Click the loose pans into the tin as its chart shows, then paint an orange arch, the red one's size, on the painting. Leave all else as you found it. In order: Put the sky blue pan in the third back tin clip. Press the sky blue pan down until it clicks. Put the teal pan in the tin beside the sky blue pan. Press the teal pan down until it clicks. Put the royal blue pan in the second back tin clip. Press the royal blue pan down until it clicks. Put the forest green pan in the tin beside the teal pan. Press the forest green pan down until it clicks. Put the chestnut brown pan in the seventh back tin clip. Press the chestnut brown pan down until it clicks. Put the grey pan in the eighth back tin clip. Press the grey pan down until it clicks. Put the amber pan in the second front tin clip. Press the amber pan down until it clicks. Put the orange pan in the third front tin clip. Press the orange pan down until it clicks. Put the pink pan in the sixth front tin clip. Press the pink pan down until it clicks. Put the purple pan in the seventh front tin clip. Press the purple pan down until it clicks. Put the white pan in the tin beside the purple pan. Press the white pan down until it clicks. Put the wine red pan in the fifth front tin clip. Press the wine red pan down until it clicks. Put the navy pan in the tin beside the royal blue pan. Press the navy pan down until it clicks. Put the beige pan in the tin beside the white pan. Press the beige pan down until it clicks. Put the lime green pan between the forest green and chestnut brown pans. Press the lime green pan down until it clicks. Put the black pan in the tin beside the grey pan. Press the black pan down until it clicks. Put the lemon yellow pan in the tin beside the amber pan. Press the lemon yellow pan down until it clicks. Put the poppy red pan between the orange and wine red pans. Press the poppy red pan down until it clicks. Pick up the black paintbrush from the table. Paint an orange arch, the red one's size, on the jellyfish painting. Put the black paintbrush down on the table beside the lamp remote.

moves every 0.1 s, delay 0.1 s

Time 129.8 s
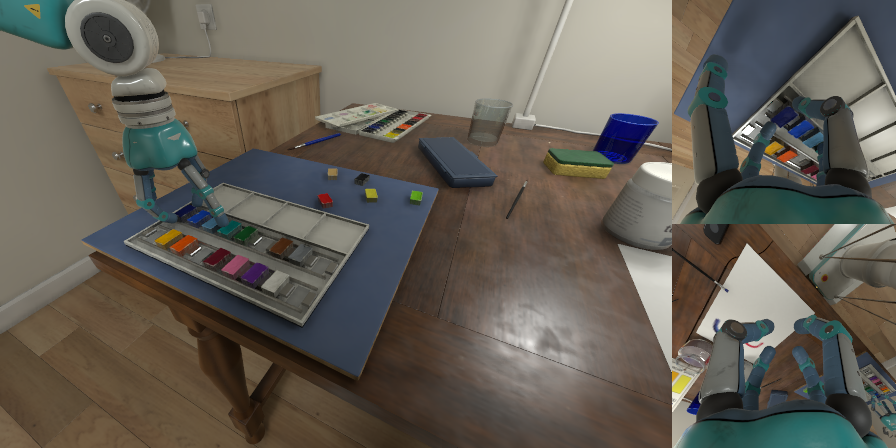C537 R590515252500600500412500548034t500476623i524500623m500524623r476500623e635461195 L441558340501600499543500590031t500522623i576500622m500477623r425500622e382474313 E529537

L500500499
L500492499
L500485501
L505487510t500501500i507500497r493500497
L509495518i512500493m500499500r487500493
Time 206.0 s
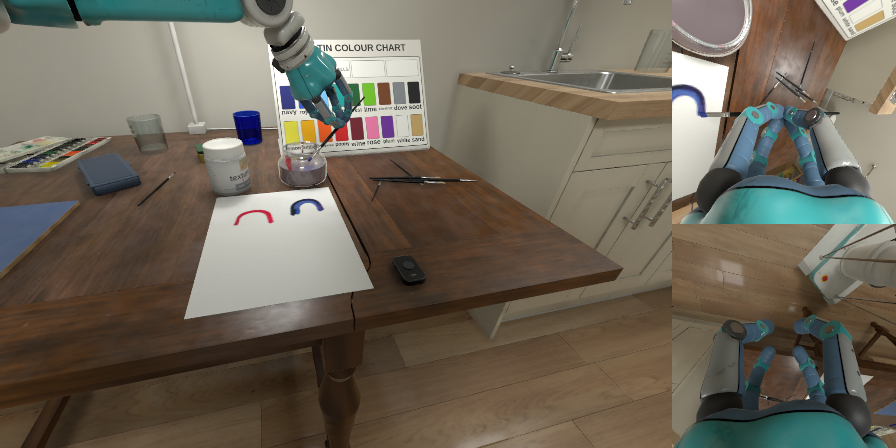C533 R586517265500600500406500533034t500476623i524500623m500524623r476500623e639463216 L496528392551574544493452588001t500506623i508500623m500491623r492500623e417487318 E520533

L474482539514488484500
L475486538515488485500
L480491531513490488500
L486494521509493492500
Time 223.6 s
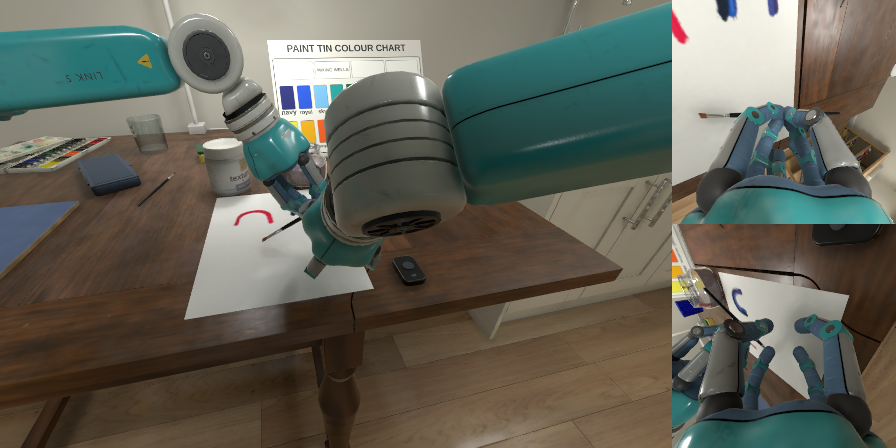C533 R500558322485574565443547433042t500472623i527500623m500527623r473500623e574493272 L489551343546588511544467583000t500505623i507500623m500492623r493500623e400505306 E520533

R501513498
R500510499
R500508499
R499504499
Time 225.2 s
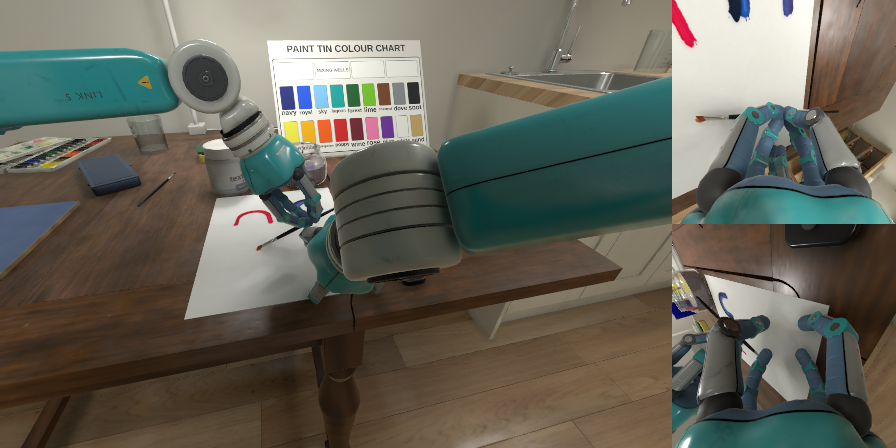C533 R500563321485574565443547433045t500471623i529500623m500529623r470500623e573496271 L487556344546588511545467583000t500505623i507500622m500492623r493500623e399507305 E520533

Ri503500501 L499500503
L499500507
L499500509
Rm500503501 L499499510
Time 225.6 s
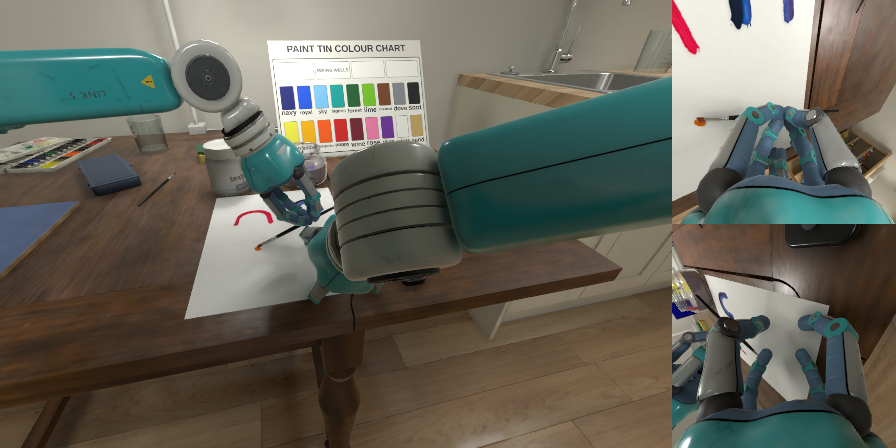C533 R500563321485574565443547433045t500471623i529500623m500529623r470500623e573496271 L487556346546588511544467583000t500505623i507500622m500492623r493500623e400507306 E520533

L499499510
L500500509
L501500509
L503499509
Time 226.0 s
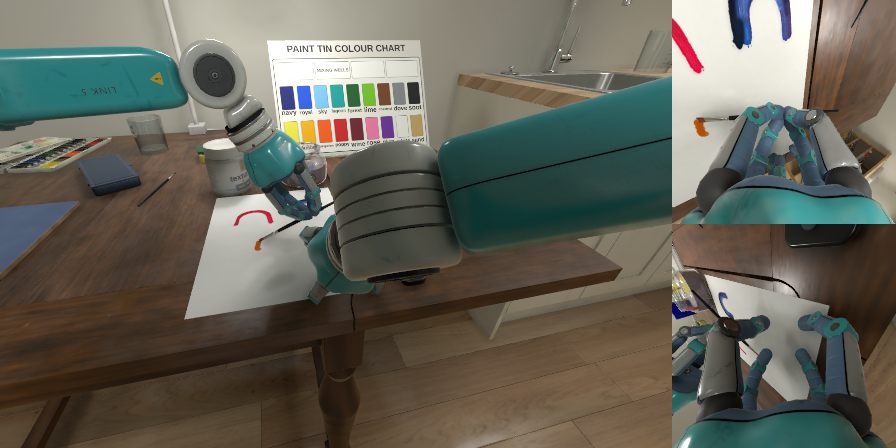C533 R500563321485574565443547433045t500471623i529500623m500529623r470500623e573496271 L487556350546588511544467583000t500505623i507500622m500492623r493500623e402506307 E520533

Ri504500501 L504499508
L505500507
L506500506
Rm500504501 L507499505501500500500
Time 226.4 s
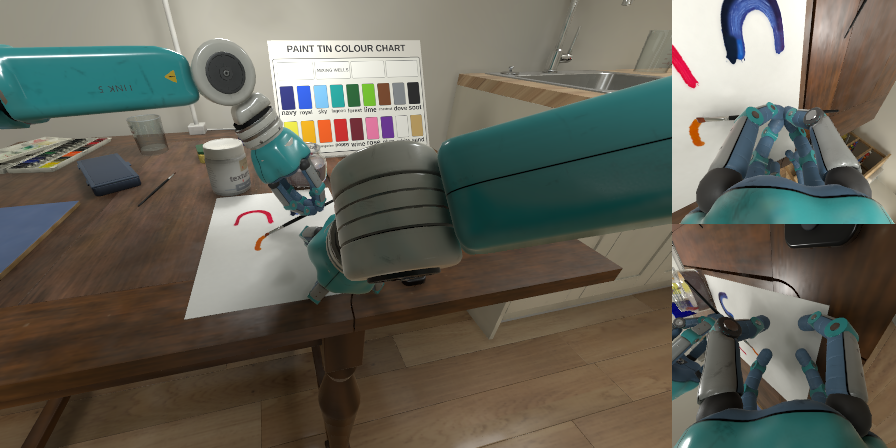C533 R500563321485574565443547433045t500471623i529500623m500529623r470500623e573496271 L488556353546588510544467583000t500505623i507500622m500492623r493500623e404506308 E520533

L508499505
L509500504
L509500502
L509499501
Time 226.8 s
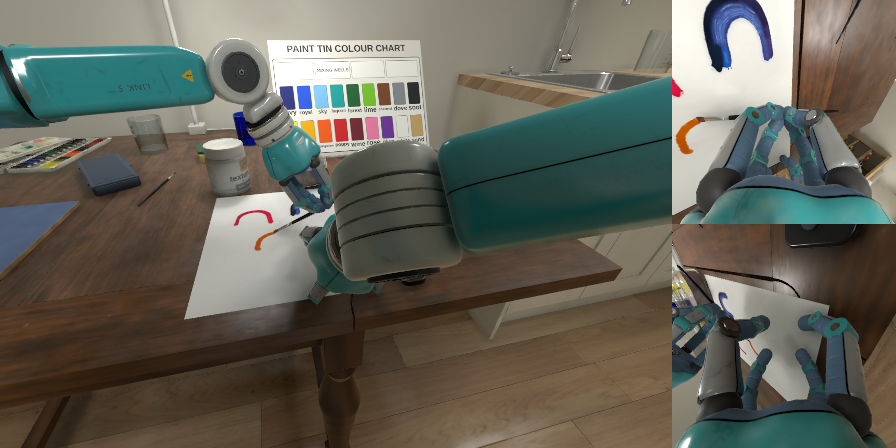C533 R500563321485574565443547433045t500471623i529500623m500529623r470500623e573496271 L492556355545588511545467583000t500505623i507500622m500492623r493500623e408506309 E520533

L509499500
Ri505500501 L509500500
L509500498
L508499496
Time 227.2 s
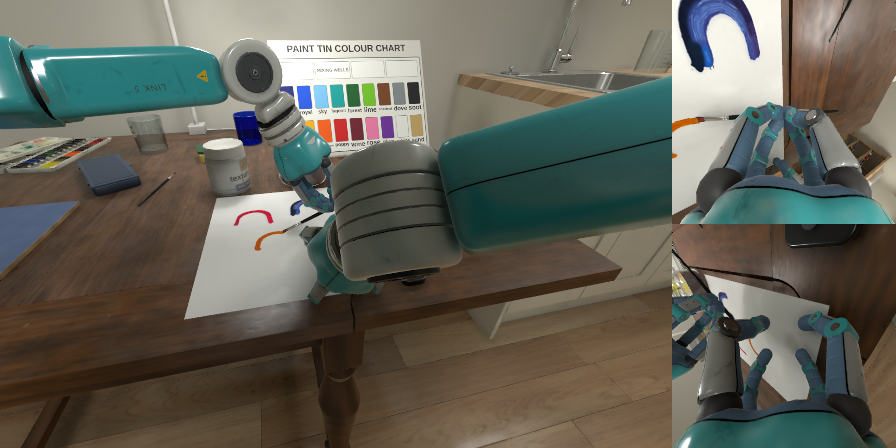C533 R500563321485574565443547433045t500471623i529500623m500529623r470500623e573496271 L496556355545588511545467583000t500505623i507500622m500492623r493500623e412507310 E520533

L507499495
Rm500505501 L507499494
L507499493
L505500492
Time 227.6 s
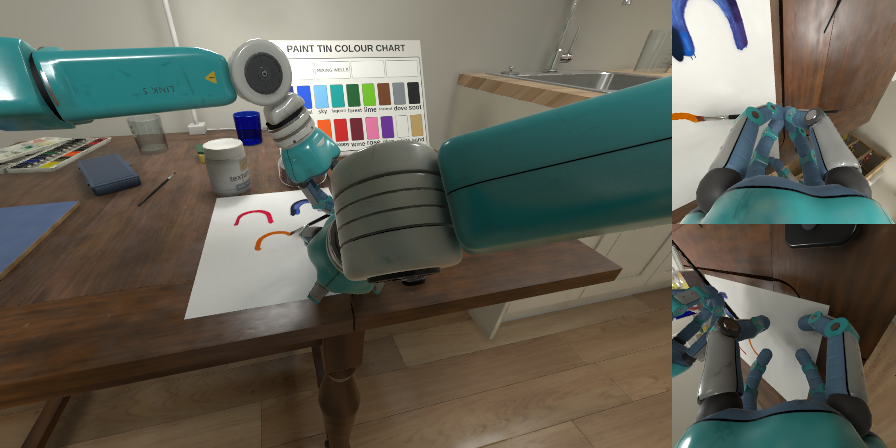C533 R500563321485574565443547433045t500471623i529500623m500529623r470500623e573496271 L499556352545588511545467583000t500505623i507500622m500492623r493500623e413507310 E520533

Ri505500502 L504500491
L503500491
L503500491
Ri506500502 L503500491
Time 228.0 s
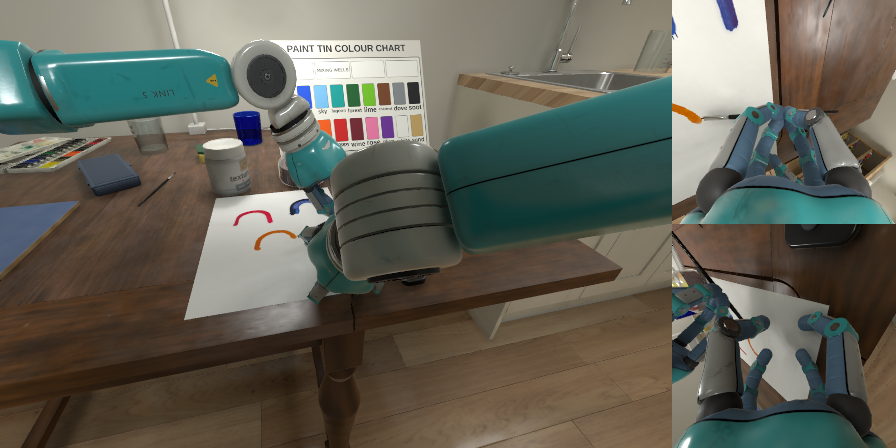C533 R500563321485574565443547433046t500471623i529500623m500529623r470500623e573496271 L501556349545588511545467583000t500505623i507500622m500492623r493500623e413508310 E520533

L504499491
Rm500505501 L503499492
L502500495
L500499498
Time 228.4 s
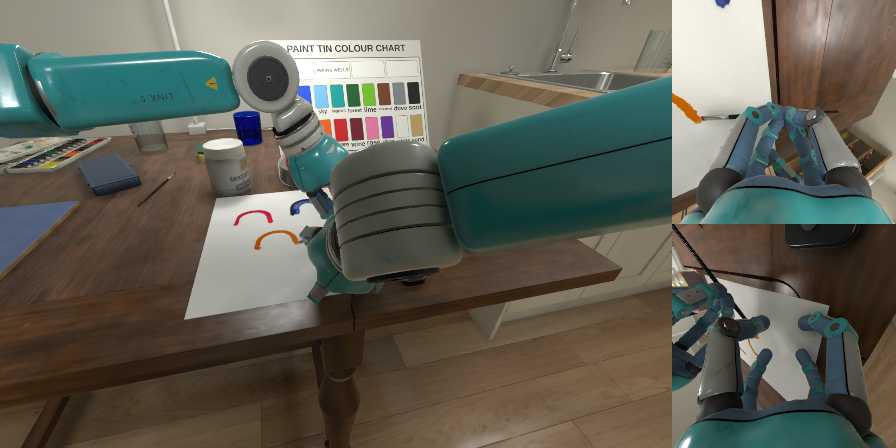C533 R500563321485574565443547433046t500471623i529500623m500529623r470500623e573496271 L502556346545588511545467583000t500505623i507500622m500492623r493500623e413509310 E520533

L500496499
L500491500
L500485500
Ri507500502 L499482500
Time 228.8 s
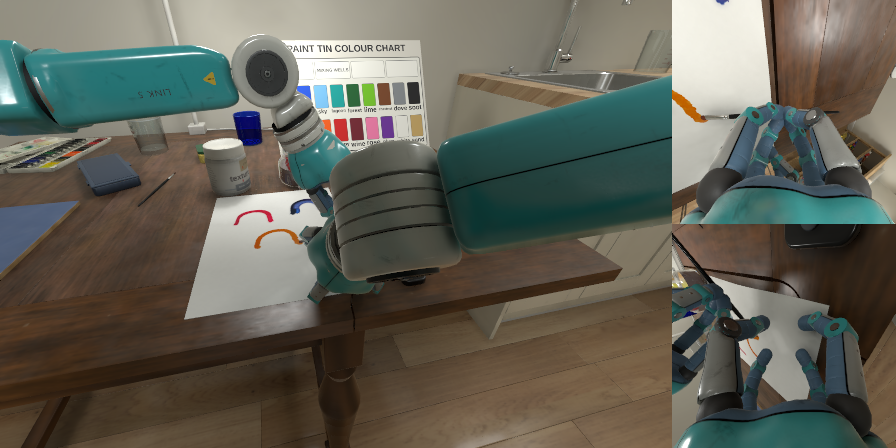C533 R500563321485574565443547433046t500471623i529500623m500529623r470500623e573496271 L502553345545588511544467583000t500505623i507500623m500492623r493500623e413507310 E520533

L500487500
hold
Rm500506502 L500498500
hold
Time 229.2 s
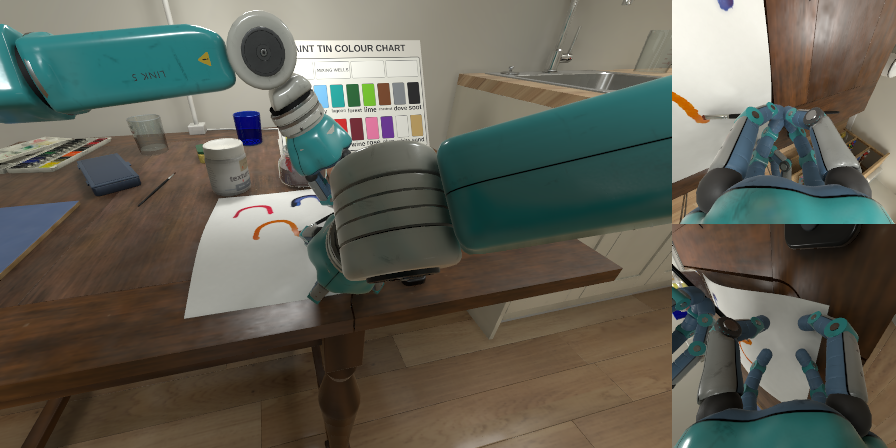C533 R500563321485574565443547433046t500471623i529500623m500529623r470500623e573496271 L502550345546588511544466583000t500505623i507500623m500492623r493500623e412506311 E520533

hold
Ri507500501m500506501
hold
hold
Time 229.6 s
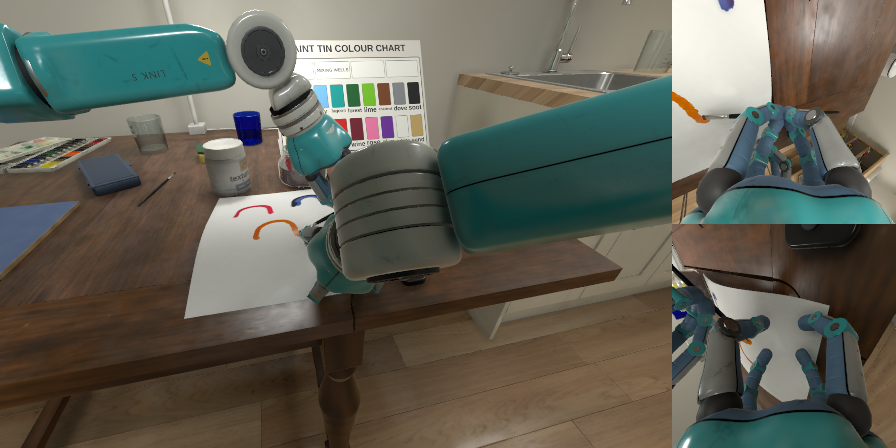C533 R500563321485574565443547433046t500471623i529500623m500529623r470500623e573496271 L502550346546588511544466583000t500505623i507500623m500492623r493500623e412506311 E520533

hold
Ri508500502 L499491500
L499484500
L500479500
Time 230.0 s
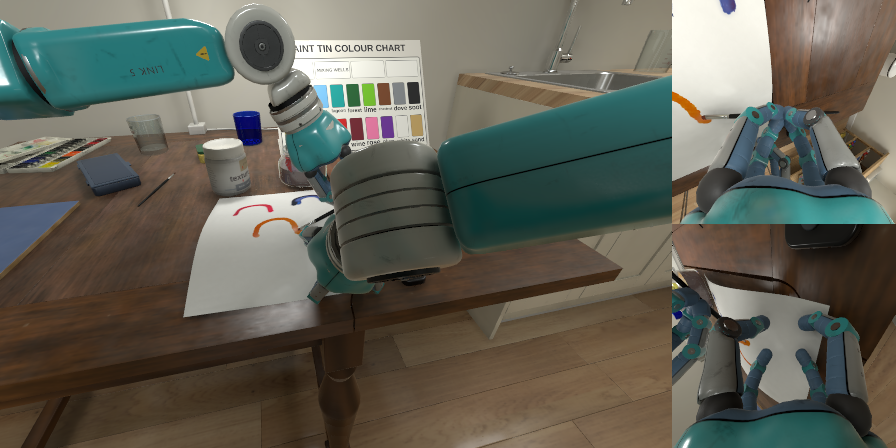C533 R500563321485574565443547433046t500471623i529500623m500529623r470500623e573496271 L502547346546588511544466583000t500505623i507500623m500492623r493500623e412505311 E520533

R500503499 L501479499
R500500499 L500482500
R500497499m500506502 L499488500
R500493499
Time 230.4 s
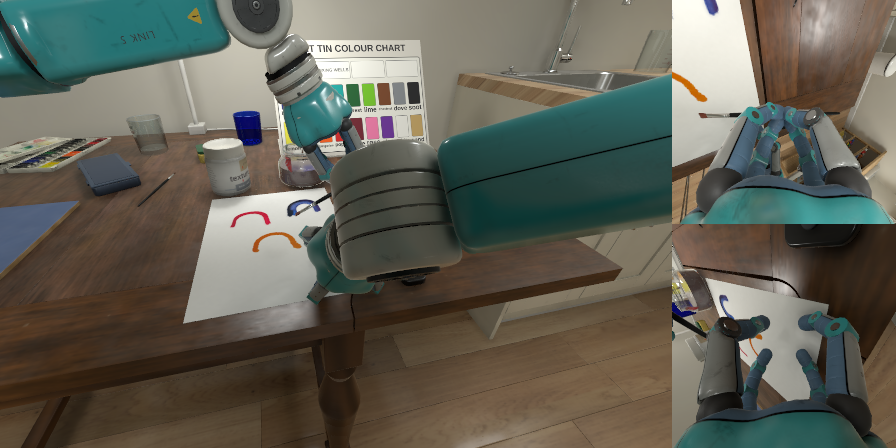C533 R500562321485574565443547433048t500471623i531500624m500531624r470500623e573495271 L502540346546588511544466583000t500505623i507500623m500492623r493500623e412501313 E520533

R500489499 L500497499
R500485500i500500499m500498500
R500484500i495500499m500495499
R500489499i494500499
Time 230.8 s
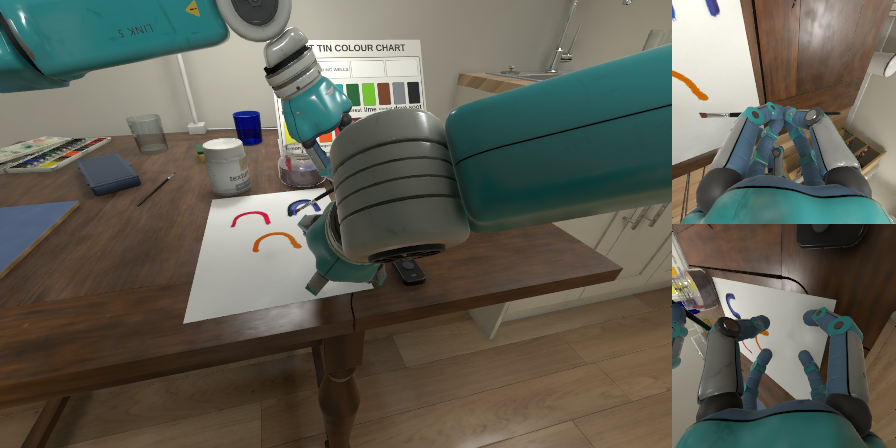C533 R500557321485574565443547433049t500471623i535500624m500533625r470500623e574492272 L502540346546588511544466583000t500505623i507500623m500492623r493500623e412501313 E520533

Ri495500499m500497499
Rm500498499
hold
R500497500 L499498501
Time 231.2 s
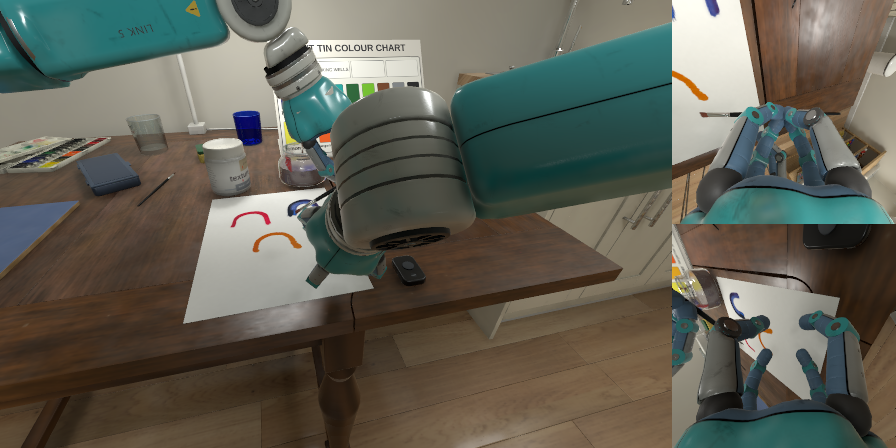C533 R500556321485574565443547433046t500471623i530500623m500530623r470500623e574492272 L502540346546588511544466583000t500505623i507500623m500492623r493500623e412501313 E520533

R500492500 L496494511501496497500
R500485499 L492490524502492493500
R502480498e505485503 L487486536502489490500
R506476498 L485483543503487489500
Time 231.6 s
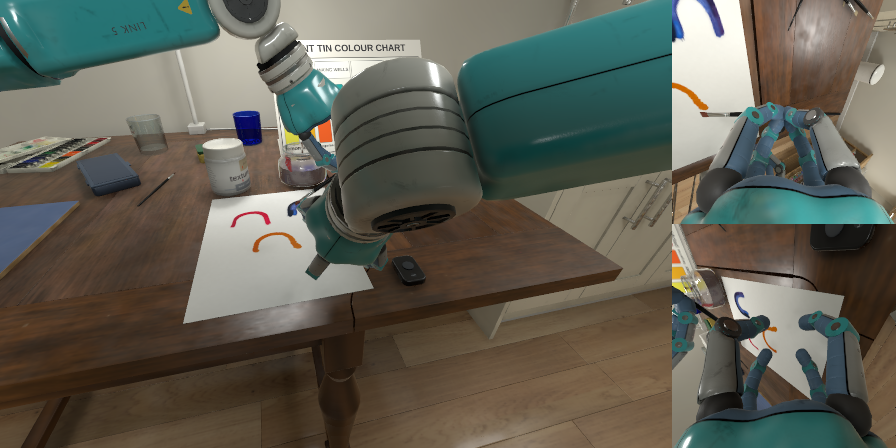C533 R500551321485574565443547433046t500471623i530500623m500530623r470500623e576488273 L499536355552584518533461586000t500505623i507500623m500493623r493500623e409501312 E520533

R513470497 L484482546505485488500
R519464495 L485482546506485488500
R525461493 L484482546507485489500
R528462493 L484482546507485489500
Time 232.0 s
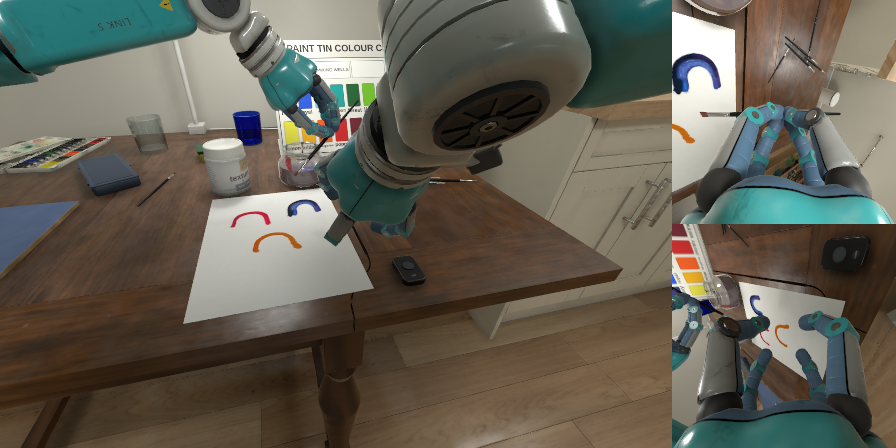C533 R508537319485574565443547433046t500471623i530500623m500530623r470500623e585478272 L492529376559572537506451587000t500505623i507500623m500493623r493500623e406501311 E520533

R524470494 L485482546508485489500
R517479495 L485483547508484490500
R509489497 L485487547509484490500
L486491546510485490500
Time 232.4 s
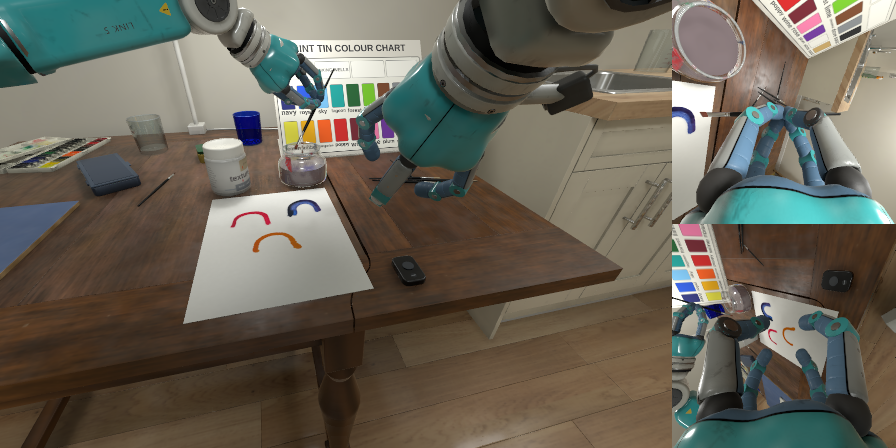C533 R516528317485574565443547433046t500471623i530500623m500530623r470500623e593471270 L485522397558557558478442578000t500505623i507500623m500493623r493500623e408501312 E520533

L488496536508488493500
L492498525506492495500
L496499512504496498500
L499499503t500484489i477500483r522500483
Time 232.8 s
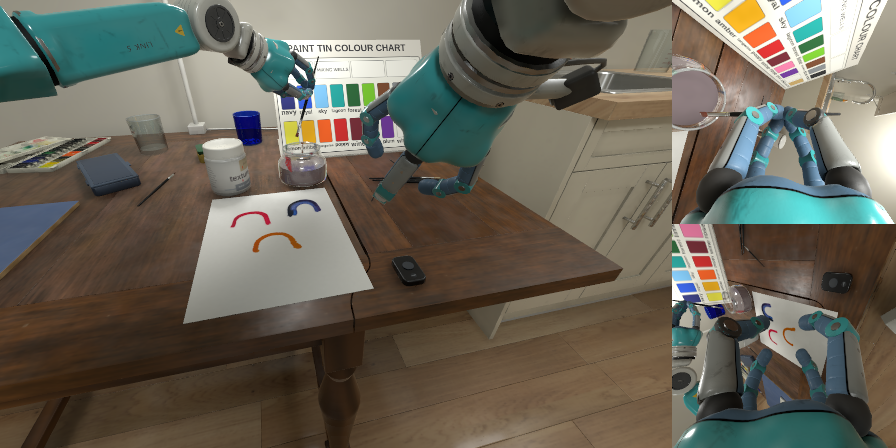C533 R516528317485574565443547433046t500471623i530500623m500530623r470500623e593471270 L481522409554547570464438569000t500505623i507500623m500492623r493500623e413503312 E520533

L499499500500499500500
hold
hold
L501511497
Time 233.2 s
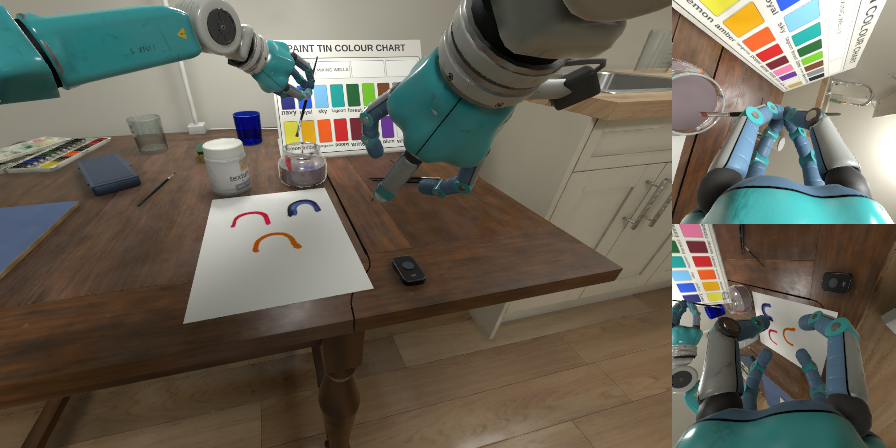C533 R516528318485574565443547433046t500471623i530500623m500530623r470500623e593471270 L481522410553547570464438569000t500505623i507500623m500492623r493500623e413503312 E520533

L503524496
L502534497
L499536499
L494531504
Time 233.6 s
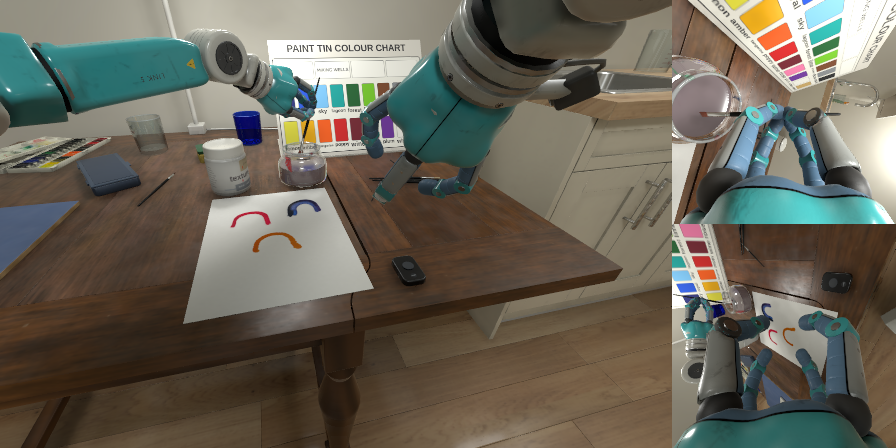C533 R516528317485574565443547433046t500471623i530500623m500530623r470500623e593471270 L481535409553547570464438569000t500505623i507500623m500492623r493500623e415508310 E520533

L491521506
L504509496
L517502485
L504499496
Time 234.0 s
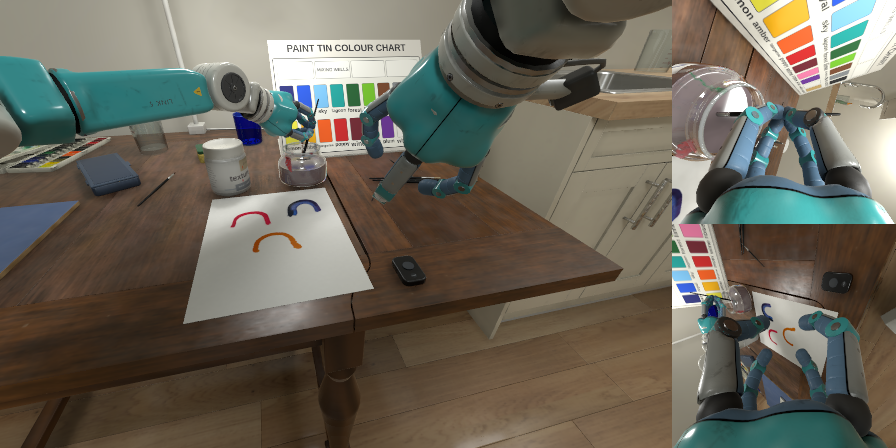C533 R516528317485574565443547433046t500471623i530500623m500530623r470500623e593471270 L483542407553547570464438569000t500505623i507500623m500492623r493500623e417511309 E520533

L485498510
L495498503e496493503
L514498488
L505498495
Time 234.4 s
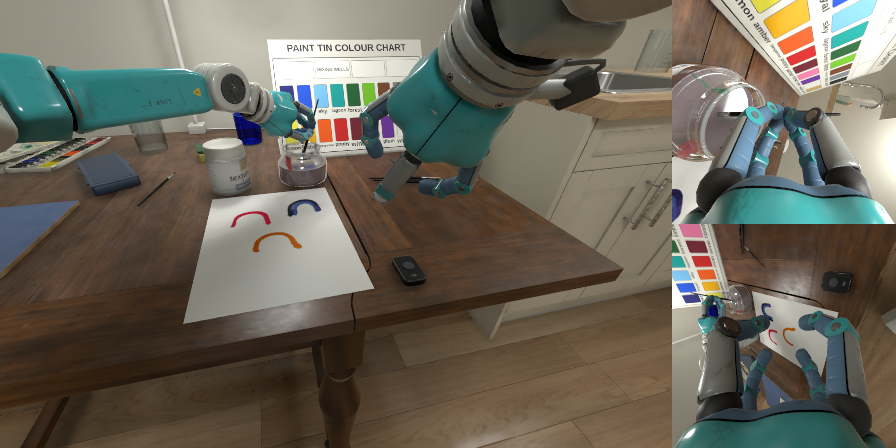C533 R516528317485574565443547433046t500471623i530500623m500530623r470500623e593471270 L483541408553547570464437569000t500505623i507500623m500492623r493500623e416510309 E520533

L486498510
L495498504
L513499488
L504498495
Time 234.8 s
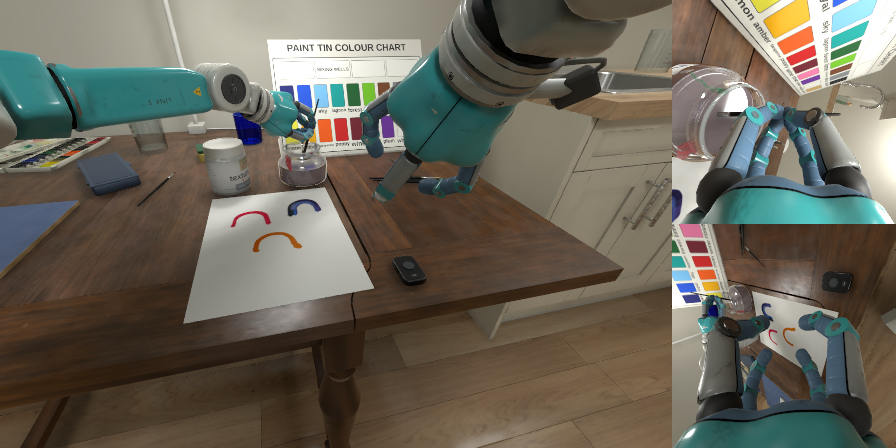C533 R516528318485574565443547433046t500471623i530500623m500530623r470500623e593471270 L483542408553547570464438569000t500505623i507500623m500492623r493500623e416510309 E520533

L485498510
L495498503
L515498487
L511497490
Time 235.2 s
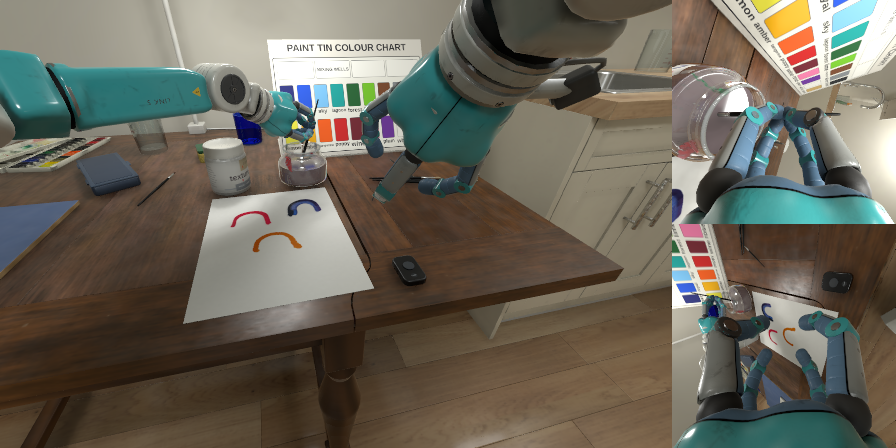C533 R516528318485574565443547433046t500471623i530500623m500530623r470500623e593471270 L483541407553547570464438569000t500505623i507500623m500492623r493500623e416510309 E520533

L494498503e498494503
L491498507
hold
L500498499
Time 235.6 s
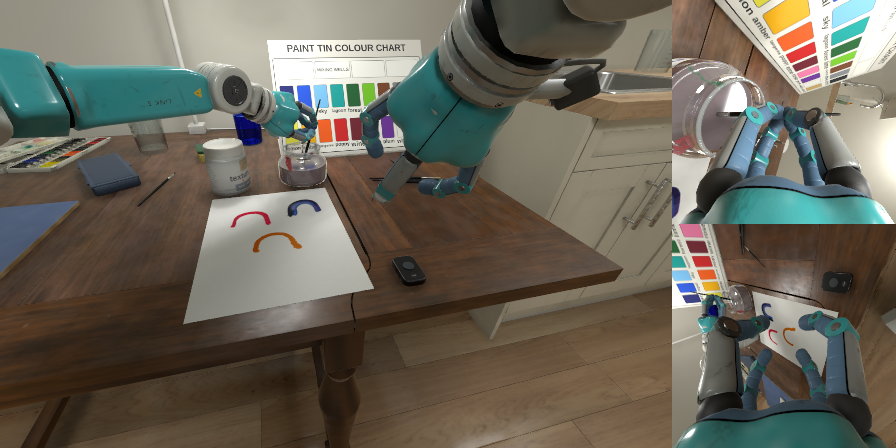C533 R516528318485574565443547433046t500471623i530500623m500530623r470500623e593471270 L481541409553547571463438569000t500505623i507500623m500492623r493500623e415508310 E520533

hold
L499496499
L500484499
L500469498
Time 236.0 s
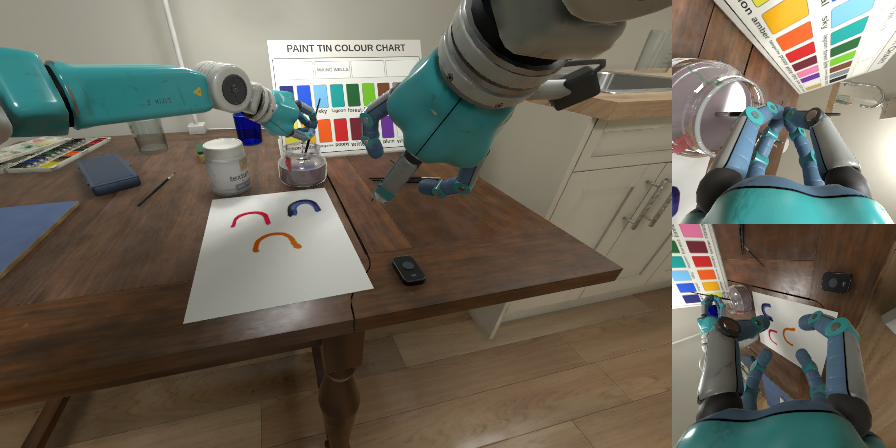C533 R516528317485574565443547433046t500471623i530500623m500530623r470500623e593471270 L481539409553547571464437569000t500505623i507500623m500492623r493500623e415507310 E520533

L502455495498502501500
L506451490496503503500
L514468478492507508500
L522491467487511512500
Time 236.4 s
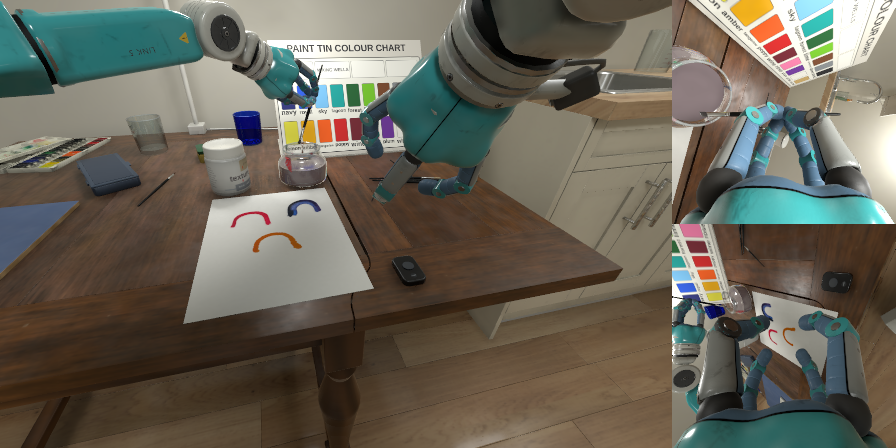C533 R516528318485574565443547433046t500471623i530500623m500530623r470500623e593471270 L485522404554554564471440575000t500505623i507500623m500492623r493500623e412499313 E520533

L525507462485512515500
L526514461486512515500
L526518462487512515500
L525520464488512516500
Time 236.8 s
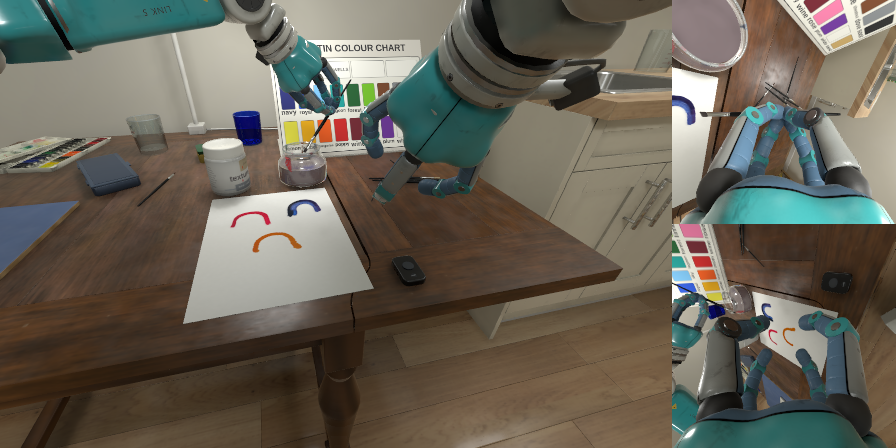C533 R516528318485574565443547433046t500471623i530500623m500530623r470500623e593471270 L496529387550577541497455589000t500505622i507500623m500492623r493500623e418495316 E520533

L526522463489512517500
L526521463490512517500
L526521463490512517500
L525521464491511517500
